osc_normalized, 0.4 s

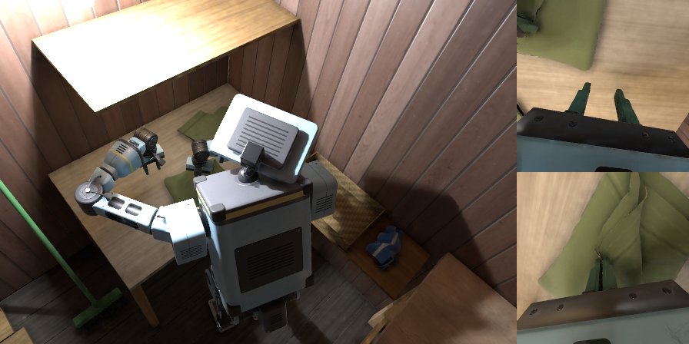R 455 88 29, 3 8 -100, -45 -89 -8, 3. L 489 280 132, -1 0 -100, -21 98 0, 43. Base. Camera -481 331 1446, 50 -30 -81, -38 -92 11

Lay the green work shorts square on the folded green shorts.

[-0.023, -0.048, 0.137, 0.074, -0.038, -0.001, 0.98, 0.000, 0.000, 0.000, 0.000, 0.000, 0.000, 0.21, 0.000, 0.000, 0.000]
